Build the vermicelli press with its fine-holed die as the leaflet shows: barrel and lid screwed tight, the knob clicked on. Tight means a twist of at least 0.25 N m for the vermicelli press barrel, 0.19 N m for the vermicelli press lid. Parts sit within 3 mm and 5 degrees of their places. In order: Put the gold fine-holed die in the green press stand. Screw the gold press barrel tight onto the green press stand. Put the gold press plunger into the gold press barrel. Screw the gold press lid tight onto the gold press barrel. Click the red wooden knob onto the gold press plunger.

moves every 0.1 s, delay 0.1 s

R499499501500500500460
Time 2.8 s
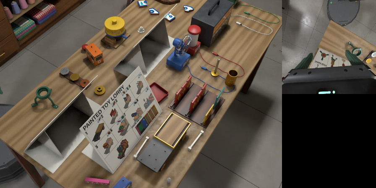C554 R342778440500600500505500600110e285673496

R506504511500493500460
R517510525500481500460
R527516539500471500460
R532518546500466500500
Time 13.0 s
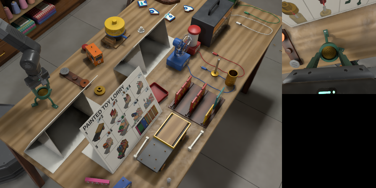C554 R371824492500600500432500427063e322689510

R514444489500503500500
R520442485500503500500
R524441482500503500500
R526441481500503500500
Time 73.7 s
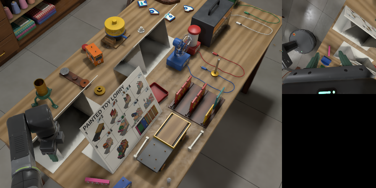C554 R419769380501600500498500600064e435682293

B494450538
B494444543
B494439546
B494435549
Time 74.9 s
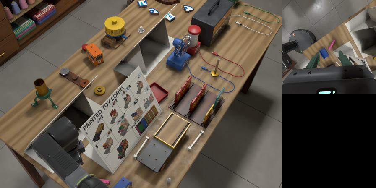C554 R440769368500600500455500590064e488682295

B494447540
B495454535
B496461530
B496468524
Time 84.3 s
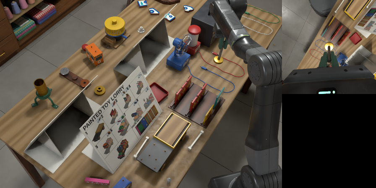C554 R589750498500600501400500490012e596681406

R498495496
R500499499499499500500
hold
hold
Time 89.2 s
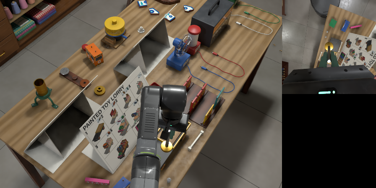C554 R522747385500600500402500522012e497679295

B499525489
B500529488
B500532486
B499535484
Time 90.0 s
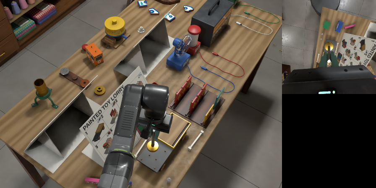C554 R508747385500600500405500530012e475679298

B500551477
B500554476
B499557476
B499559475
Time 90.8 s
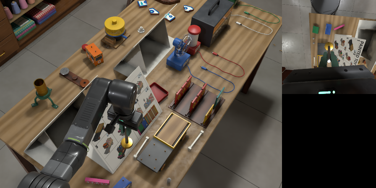C554 R485747388500600500409500543012e438679308

B499570470
B499571469
B500572468
B500574468
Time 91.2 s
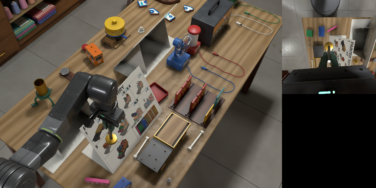C554 R467747393500600500414500551012e416679316

B500575468
B500576467
B500577466
B499578466
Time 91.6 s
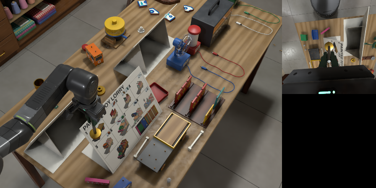C554 R452747399500600500420500559012e393679328

B499578466
B500578466
B500578466
B500578466
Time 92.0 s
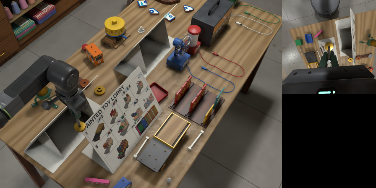C554 R438747406500600500425500566012e370679342

B500577466
B500577466
B500577466
B500576467
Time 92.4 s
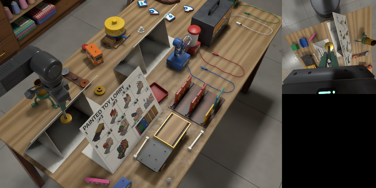C554 R421747416500600500433500574012e349679358

B500575467
B499573468
B499572468
B500571469
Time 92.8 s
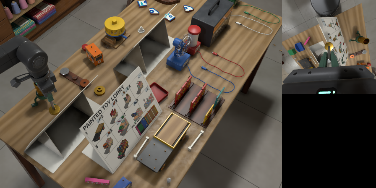C554 R408747427500600500441500581012e330679376

B500569470
B499567471
B499565472
B500563472
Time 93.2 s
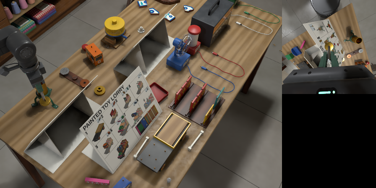C554 R397748437500600500447500585012e315679394

B500561473
B499559474
B499556476
B499553477
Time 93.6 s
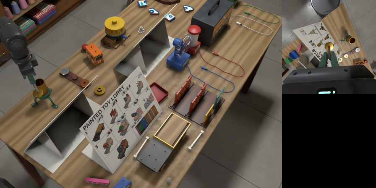C554 R387748448500600500455500590012e302679411

B500550478
B500547479
B499544481
B499541482
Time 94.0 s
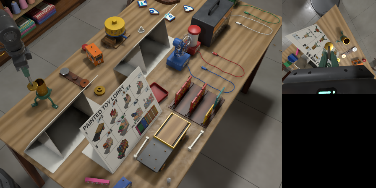C554 R381747456500600500461500592012e293679426

B499538484
B499535485
B499531486
B500528488
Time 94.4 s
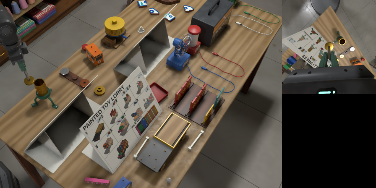C554 R375747464500600500466500594012e286679438

B500524490
B499521491
B499517492
B500513494
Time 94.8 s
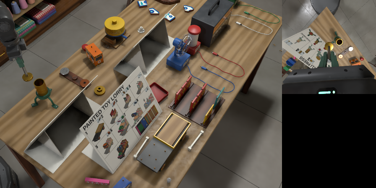C554 R372747470500600500469500595012e283679445

B500509496
B500506498
B500504498
B502509493
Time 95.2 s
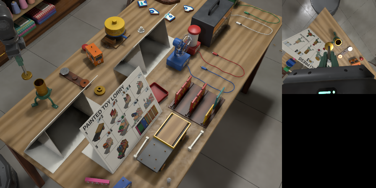C554 R371747472500600500470500596012e281679449

B506521484
B510536474
B513548465
B516555459
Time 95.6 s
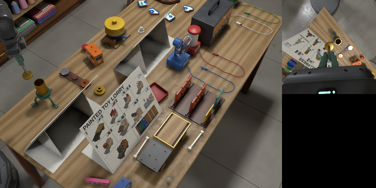C554 R372747473500600501475500597012e281679455

B517558457
B516556458
B515550462
B512541469
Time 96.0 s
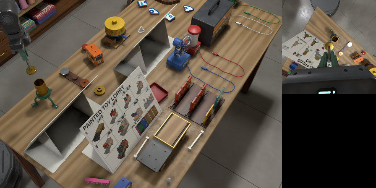C554 R375748480500600500487500599012e282679472

B508529478
B504515489
B503508497
B507511498
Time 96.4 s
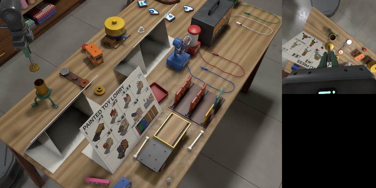C554 R377747483500600500494500600012e284679481

B514522496
B522534494
B527543493
B531549492
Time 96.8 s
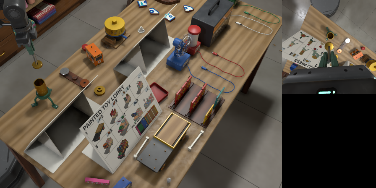C554 R379747487500600501494499600012e288679490

B533553491
B535555490
B534553491
B532550491
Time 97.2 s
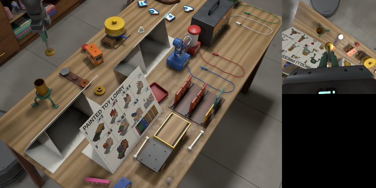C554 R390747507500600500497500600012e299679512

B528544492
B523537493
B517527496
B510517497
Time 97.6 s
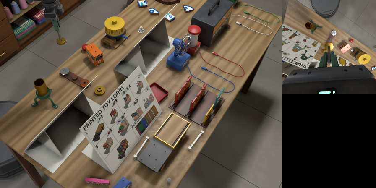C554 R401748526500600500499500600012e309679531

hold
hold
hold
hold
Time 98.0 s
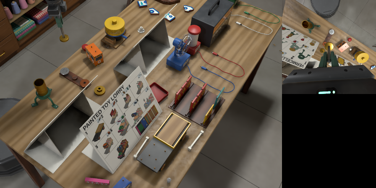C554 R403747530500600500500500600012e311679535

hold
hold
hold
R488505487500495500500
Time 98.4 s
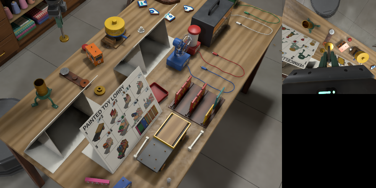C554 R404747531500600500500500600012e311679535

R477513474500489500500
R469517464500485500500
R467519460500483500500
R466520458500483500500
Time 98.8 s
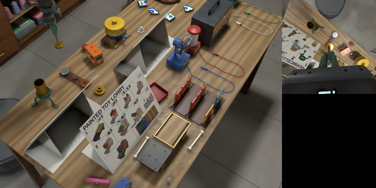C554 R398751523500600500490500599012e305676532

R465521459500483500500
R466522460499482500500
R467525461499482500500
R470530465500483500500
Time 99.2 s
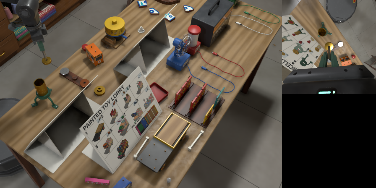C554 R382762504501600501461500592012e297673527

R475534471500484500500
R484532482499487501500
R492525492499491501500
R497513498500495500500
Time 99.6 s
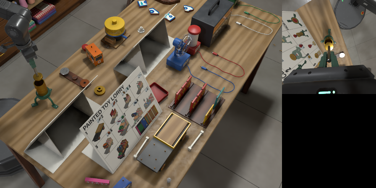C554 R371776492500600501441500581012e296673523

R498503500
hold
hold
hold
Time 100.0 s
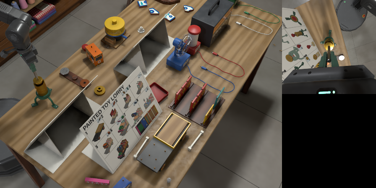C554 R371780491500600501438500578012e298674522

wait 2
R499500501
R500502501
R500503500
R499503500
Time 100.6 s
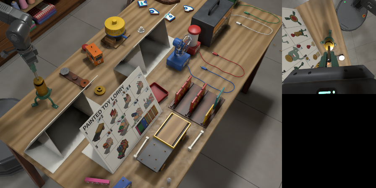C554 R371781491500600501438500578012e298674522

R499503500
R499504501
R499504501
R499503501
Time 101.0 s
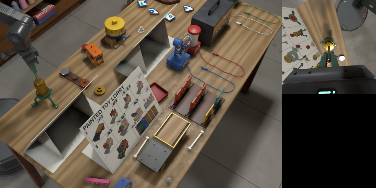C554 R371783491500600501438500578012e299674522

R499501500
hold
hold
hold
R499513501
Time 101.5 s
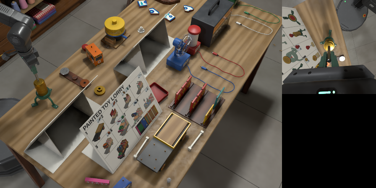C554 R371784491500600501438500578012e300675522

R499527501
R499534501
R499534500
R499529500
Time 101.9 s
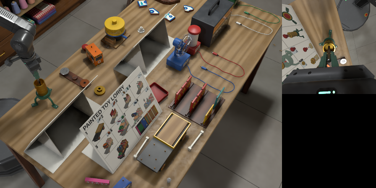C554 R371796491500600501438500578012e305677521

R499522500
R498511501
hold
hold
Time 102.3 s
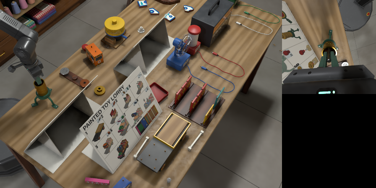C554 R371804491500600501438500578012e312680519

hold
R499499500500500500519
hold
hold
hold
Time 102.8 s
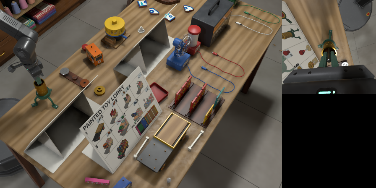C554 R371804491500600501438500578015e312680519

hold
hold
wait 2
R499479500
R502461502
